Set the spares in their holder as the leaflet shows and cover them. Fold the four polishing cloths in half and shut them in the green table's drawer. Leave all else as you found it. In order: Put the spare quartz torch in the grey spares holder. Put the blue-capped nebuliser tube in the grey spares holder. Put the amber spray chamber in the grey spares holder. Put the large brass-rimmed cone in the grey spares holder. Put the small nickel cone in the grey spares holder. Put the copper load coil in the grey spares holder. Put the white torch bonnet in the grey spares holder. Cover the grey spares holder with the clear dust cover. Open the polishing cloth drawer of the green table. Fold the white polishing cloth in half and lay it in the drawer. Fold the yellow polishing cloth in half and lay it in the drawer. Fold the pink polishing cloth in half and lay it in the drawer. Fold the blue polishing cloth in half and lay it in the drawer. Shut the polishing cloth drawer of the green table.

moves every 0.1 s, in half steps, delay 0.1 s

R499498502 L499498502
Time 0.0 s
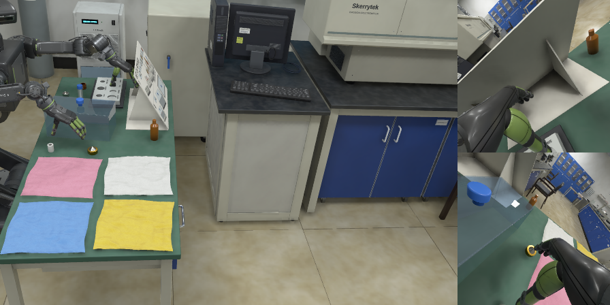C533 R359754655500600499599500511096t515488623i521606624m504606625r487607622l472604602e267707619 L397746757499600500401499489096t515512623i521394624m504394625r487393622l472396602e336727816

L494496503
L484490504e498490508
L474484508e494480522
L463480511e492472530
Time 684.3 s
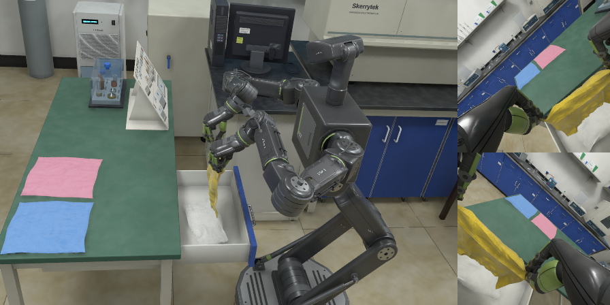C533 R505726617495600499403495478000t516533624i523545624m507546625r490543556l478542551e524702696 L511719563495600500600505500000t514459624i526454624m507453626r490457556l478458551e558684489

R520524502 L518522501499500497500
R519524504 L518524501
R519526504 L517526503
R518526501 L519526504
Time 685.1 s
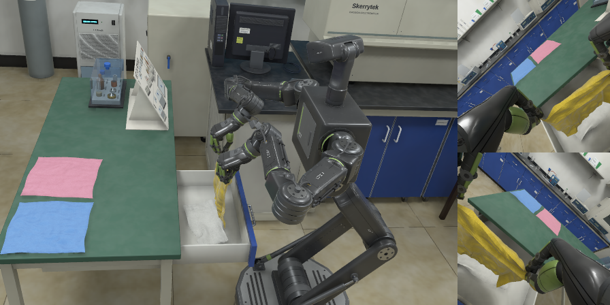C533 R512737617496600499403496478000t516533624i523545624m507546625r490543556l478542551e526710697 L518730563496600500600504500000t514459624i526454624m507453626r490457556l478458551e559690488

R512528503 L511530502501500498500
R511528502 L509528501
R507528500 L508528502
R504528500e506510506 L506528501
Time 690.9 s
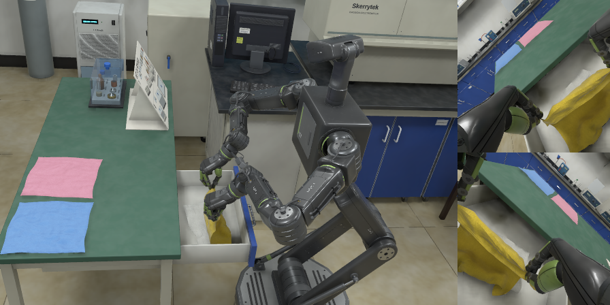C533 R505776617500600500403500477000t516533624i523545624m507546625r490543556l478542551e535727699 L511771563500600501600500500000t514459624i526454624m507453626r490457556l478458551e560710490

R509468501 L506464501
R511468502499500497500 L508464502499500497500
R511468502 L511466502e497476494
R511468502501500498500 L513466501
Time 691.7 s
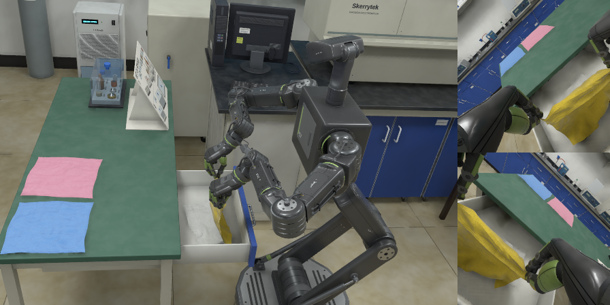C533 R509763617503600501403503477000t516533624i523545624m507546625r490543556l478542551e532722699 L515757563503600500600497500000t514458624i526454624m507453626r490457556l478458551e559703489

R515468502502500497500e489482496 L518468501500500496500
R515468502e489480498 L518468501
R515468502499500497500 L518468501499500497500
R518470501499500497500 L518468501
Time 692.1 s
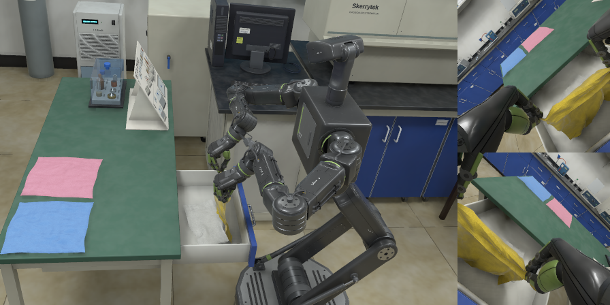C533 R513756618504600501403504477000t516533624i523545624m507546625r490543556l478542551e530719699 L519750563505600500600495500000t514458624i526454624m507453626r490457556l478458551e559699488

R520470502502500497500 L520468502499500497500
R521470503502500497500 L521470503
R522474501 L521474503499500497500
R522480501499500497500 L521480503500500496500
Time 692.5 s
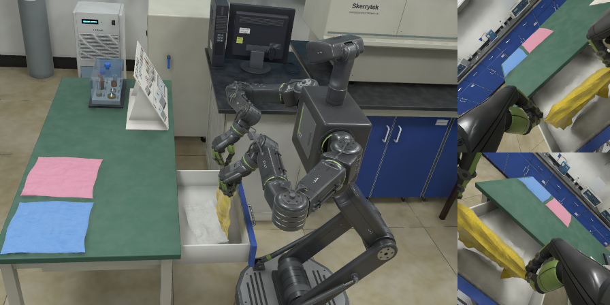C533 R517750618507600502403507477000t516533624i523545624m507546625r490543556l478542551e529716698 L523744564506600500600494500000t514458624i526454624m507453626r490457556l478458551e559696488

R521484503500500496500 L522484501
R519490504 L520488502499500497500
R515492502501500498500 L515492502
hold
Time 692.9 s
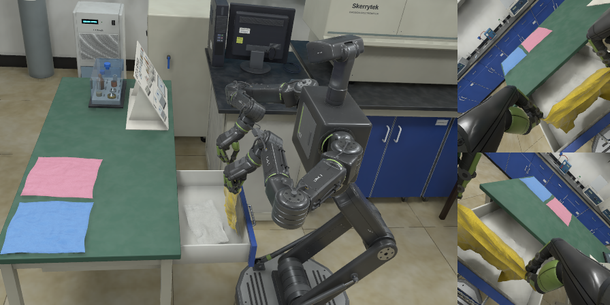C533 R521747618509600502403509477000t516533624i523545624m507546625r490543556l478542551e528715697 L527741564509600500600491500000t514458624i526454624m507453626r490457556l478458551e558694488

hold
hold
hold
hold
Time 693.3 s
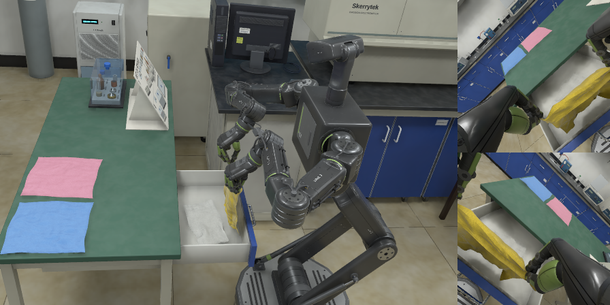C533 R521747618509600502403509477000t516533624i523545624m507546625r490543556l478542551e527715696 L528741564509600500600491500000t514458624i526454624m507453626r490457556l478458551e558693488

hold
hold
hold
hold
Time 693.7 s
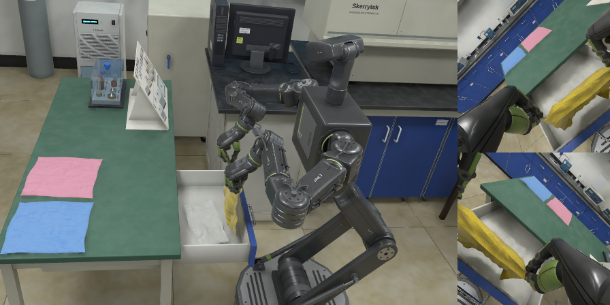C533 R521747618509600502403509477000t516533624i523545624m507546625r490543556l478542551e527715696 L528741564509600500600491500000t514458624i526454624m507453626r490457556l478458551e558693488

hold
hold
hold
hold
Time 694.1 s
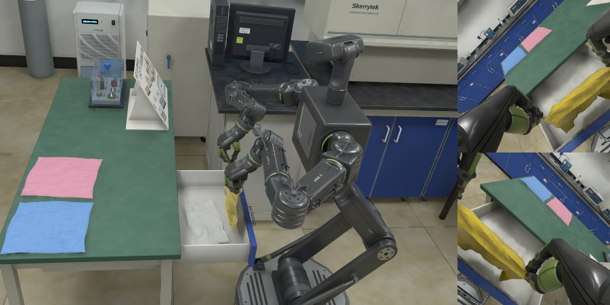C533 R521747618509600502403509477000t516533624i523545624m507546625r490543556l478542551e527715696 L528741564509600500600491500000t514458624i526454624m507453626r490457556l478458551e558693488

hold
hold
hold
hold
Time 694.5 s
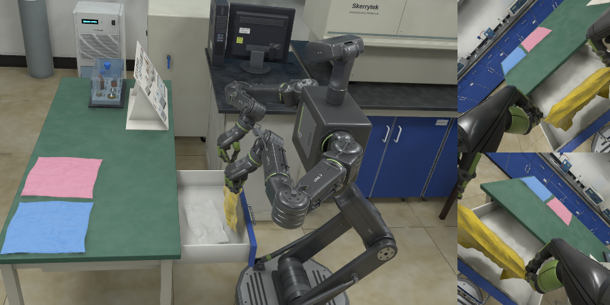C533 R521747618509600502403509477000t516533624i523545624m507546625r490543556l478542551e527715696 L528741564509600500600491500000t514458624i526454624m507453626r490457556l478458551e558693488

hold
hold
hold
hold
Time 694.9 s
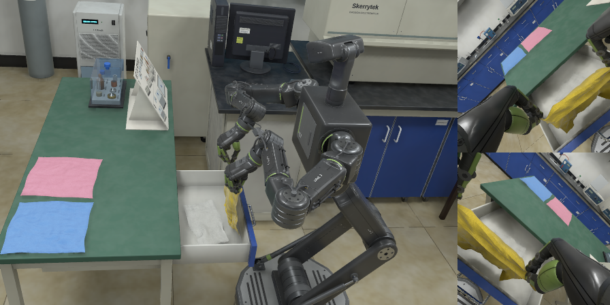C533 R521747618509600502403509477000t516533624i523545624m507546625r490543556l478542551e527715696 L528741564509600500600491500000t514458624i526454624m507453626r490457556l478458551e558693488

hold
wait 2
R502502501 L502500501
R500508500 L499502502
R498514499499500502500 L496504502502500501500e502498497
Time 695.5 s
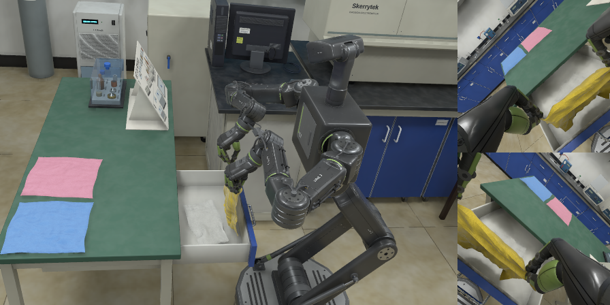C533 R521747618509600502403509477000t516533624i523545624m507546625r490543556l478542551e528715696 L528741564509600500600491500000t514458624i526454624m507453626r490457556l478458551e558694488

R494518499 L495508501
R491520499501500503500 L491510499501500503500
R489520498500500504500 L488514500
R485520498 L485518498501500503500
